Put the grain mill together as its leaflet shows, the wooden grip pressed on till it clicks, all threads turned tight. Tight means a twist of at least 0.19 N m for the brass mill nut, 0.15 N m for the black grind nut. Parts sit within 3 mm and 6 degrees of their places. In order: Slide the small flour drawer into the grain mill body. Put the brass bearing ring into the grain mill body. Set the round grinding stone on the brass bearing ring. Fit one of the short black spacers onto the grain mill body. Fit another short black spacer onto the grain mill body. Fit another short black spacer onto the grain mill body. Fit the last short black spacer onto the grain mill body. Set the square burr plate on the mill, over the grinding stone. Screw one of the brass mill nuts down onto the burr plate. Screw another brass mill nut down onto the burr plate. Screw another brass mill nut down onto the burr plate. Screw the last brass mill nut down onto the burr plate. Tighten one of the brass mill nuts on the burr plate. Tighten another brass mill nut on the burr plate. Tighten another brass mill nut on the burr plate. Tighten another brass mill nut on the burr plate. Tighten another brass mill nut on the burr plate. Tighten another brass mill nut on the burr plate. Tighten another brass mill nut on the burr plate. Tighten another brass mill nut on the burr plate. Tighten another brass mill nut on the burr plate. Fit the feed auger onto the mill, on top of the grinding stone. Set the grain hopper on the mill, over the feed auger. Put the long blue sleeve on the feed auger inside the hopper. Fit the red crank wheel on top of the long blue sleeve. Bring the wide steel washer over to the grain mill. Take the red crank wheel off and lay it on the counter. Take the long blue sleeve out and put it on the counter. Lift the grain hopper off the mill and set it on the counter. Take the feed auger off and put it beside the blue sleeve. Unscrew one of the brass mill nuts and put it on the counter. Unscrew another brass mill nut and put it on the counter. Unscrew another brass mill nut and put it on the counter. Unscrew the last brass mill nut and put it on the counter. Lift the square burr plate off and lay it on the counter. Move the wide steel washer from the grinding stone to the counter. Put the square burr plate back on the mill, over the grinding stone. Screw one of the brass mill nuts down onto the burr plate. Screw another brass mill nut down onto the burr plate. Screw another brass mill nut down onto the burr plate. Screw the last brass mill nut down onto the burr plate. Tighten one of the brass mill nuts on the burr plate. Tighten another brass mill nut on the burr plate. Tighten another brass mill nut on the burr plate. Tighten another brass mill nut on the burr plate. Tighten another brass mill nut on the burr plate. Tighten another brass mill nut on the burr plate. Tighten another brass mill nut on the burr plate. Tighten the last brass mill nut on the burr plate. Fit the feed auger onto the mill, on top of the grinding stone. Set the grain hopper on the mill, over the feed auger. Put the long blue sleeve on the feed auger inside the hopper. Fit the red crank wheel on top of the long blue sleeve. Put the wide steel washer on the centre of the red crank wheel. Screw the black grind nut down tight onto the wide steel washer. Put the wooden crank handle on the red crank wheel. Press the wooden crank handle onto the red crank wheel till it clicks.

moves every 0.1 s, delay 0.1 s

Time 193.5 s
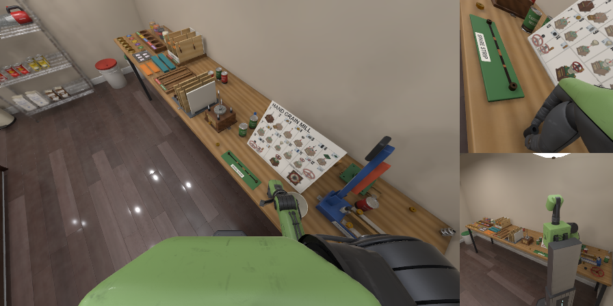C558 R554697312500600500511500599005t515532625i515560626m507544574r490540566e557632216 E500558

Rt501510497i502490496m500500497r500500497
Rt501511497
Rt501511497m500500497r500500497
Rt501508498i501493498m500500497r500500497
